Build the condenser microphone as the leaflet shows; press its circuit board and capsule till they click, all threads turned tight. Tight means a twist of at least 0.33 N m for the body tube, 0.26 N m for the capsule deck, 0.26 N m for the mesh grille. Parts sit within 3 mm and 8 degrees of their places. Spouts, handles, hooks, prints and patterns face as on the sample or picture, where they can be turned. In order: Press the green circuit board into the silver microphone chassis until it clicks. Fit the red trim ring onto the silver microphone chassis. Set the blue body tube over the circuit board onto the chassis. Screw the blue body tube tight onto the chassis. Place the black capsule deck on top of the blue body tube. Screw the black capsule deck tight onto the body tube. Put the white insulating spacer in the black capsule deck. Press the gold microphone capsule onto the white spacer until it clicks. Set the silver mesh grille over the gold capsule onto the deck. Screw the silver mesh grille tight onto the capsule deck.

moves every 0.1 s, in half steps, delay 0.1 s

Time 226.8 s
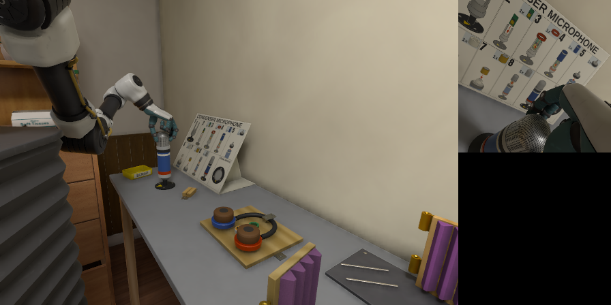C515 R436549488500600500590500543037t505520623i526573625m506572625r490543556l478542550e409529402

hold
R491496499500506500500
R489496498500508500500
R485496497499514502500
R483496496499522502500i494474491m500479491
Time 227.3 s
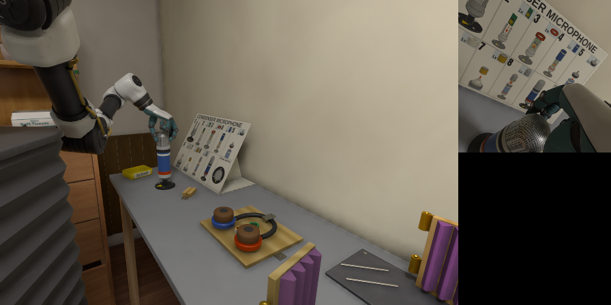C515 R436549488501600500591499541037t505521623i526573625m505573625r490543556l478542550e408529403

R485496497500528500500
R487496498502532501500t524543481i493472491m499477491
R484496502501532503500
R486496507501530503500
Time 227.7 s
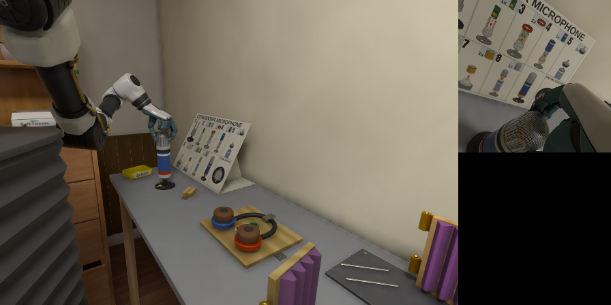C515 R435549487501600500597499525035t506524623i524576625m505572624r490543556l478542550e407527405

R485496512502524501500t512539484i499474493m501482493
R486496514502518501500
hold
hold
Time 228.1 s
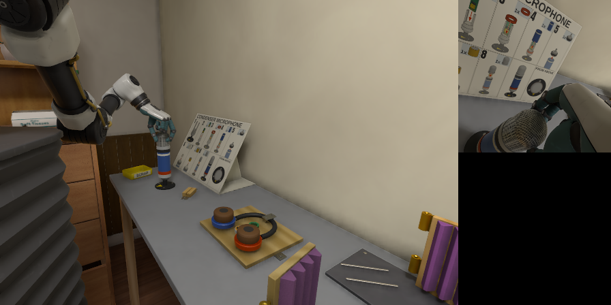C515 R435549486502600499600498510030t505528622i524577626m504569624r490543556l478542550e407524408

R487494516502500504500
hold
hold
R492494516t508518495i499486498m501491497
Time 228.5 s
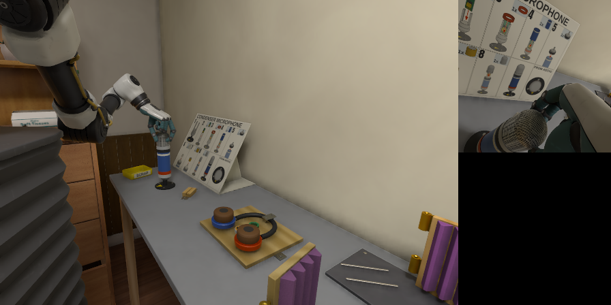C515 R435549486502600499600499508030t504528622i524577626m504569624r490543556l478542550e407524408

R496494517t501500500i500500501m500499500
R497494515t500498500i500502500m500502500
R498490513t501497500i500504500m500504500
R499472512t506486501i500510499m501509500r500499502l500499501
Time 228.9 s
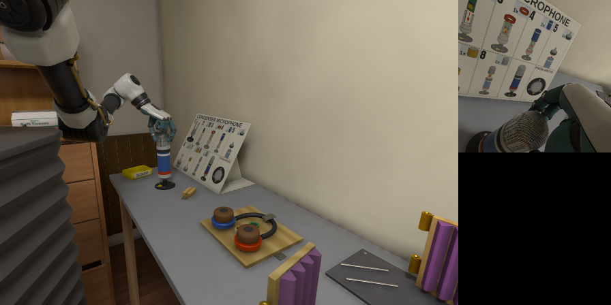C515 R435549487501600499600499508036t501525622i524579626m504573625r490543556l478542550e408523409

R500452507t509473501i500522499m502523500r501497503l501497503
R504440498500496500500t511467500i499518500m503530499r500498506l500498504
R511440488500494500500t509481500i500509499m502517499r500499504l501498506
R535444473500486500500t505496501i500498500m501503500r500500503
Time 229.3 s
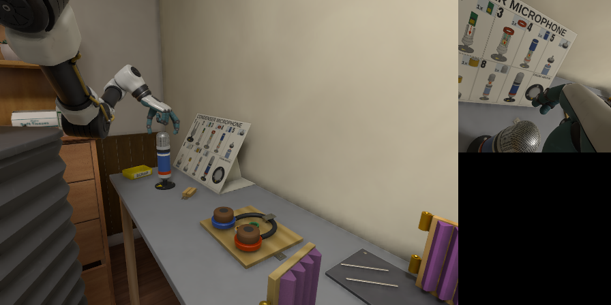C515 R436540489500600500599500510090t511495623i524600626m506600625r490540560l478540554e408521411

R558456460500478500500m500495501r500500502l501500504
R578472449500472500500i500499500r500500502l500500502
R580484448500470500500t500502500r500500502l500500502
R565498457500476500500r500500502
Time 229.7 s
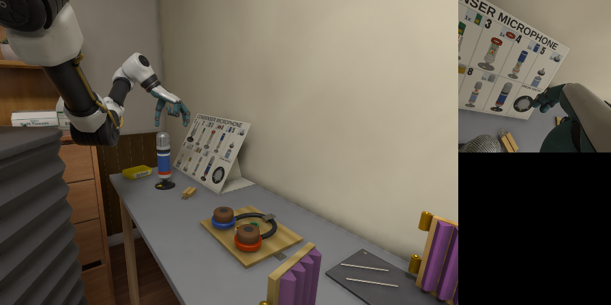C515 R448533481500600500597500525086t514496624i524597626m507597625r490540563l479539559e415526408

R544508470500484500500r500500502
R520508484r500500502
hold
R497496498
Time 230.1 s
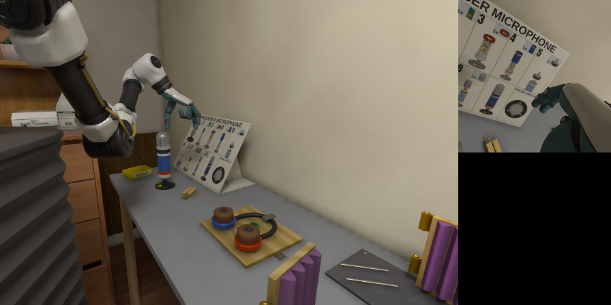C515 R457535476500600500594500535085t515497624i524597626m507597625r490540565l479539560e425532402

hold
hold
hold
hold
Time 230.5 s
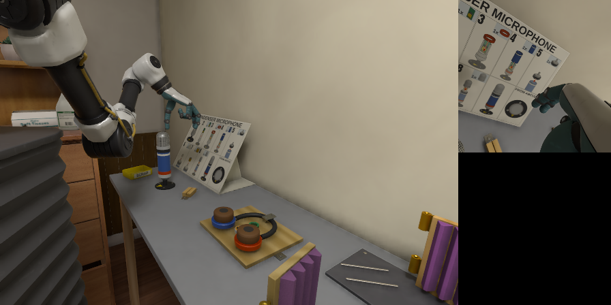C515 R456534476500600500594500535085t515497624i524597626m507597625r490540566l479539560e425532402

R499496497
R499496497
hold
hold
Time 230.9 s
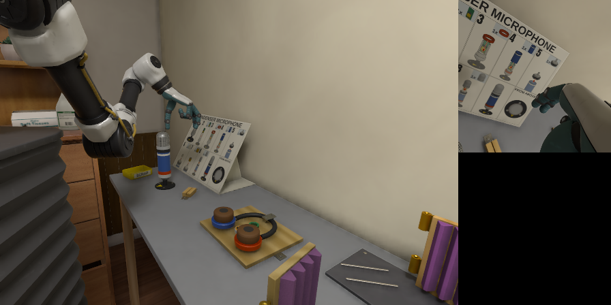C515 R457534476500600500594500535085t515497624i524597626m507597625r490540566l479539560e425532402

hold
hold
hold
hold
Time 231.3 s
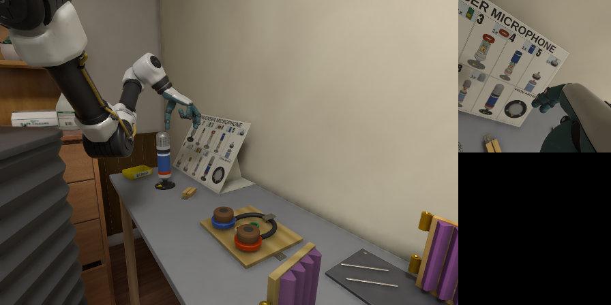C515 R457534476500600500594500535085t515497624i524597626m507597625r490540566l479539560e425532402

done
